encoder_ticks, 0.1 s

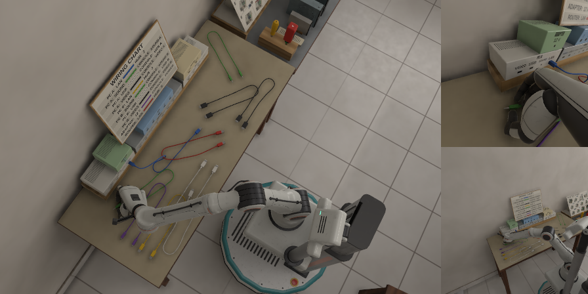R joints -40 33 86 -65 55 114, 706 387 -1, 31 32 -89, 66 -75 -4, 12, tips 24 43 155, 25 91 156, 9 61 105, -14 57 94, -30 56 85. Torso joints 375. Base. Camera 208 563 1973, 13 -31 -94, -85 -52 6
1591,2423,3022,1307,2676,3351,12,24,43,155,25,91,156,9,61,105,-14,57,94,-30,56,85,375,0,0,2048

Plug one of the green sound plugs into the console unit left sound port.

1591,2424,3024,1306,2674,3355,12,24,43,155,24,91,157,9,61,105,-14,57,93,-30,56,85,375,0,0,2048
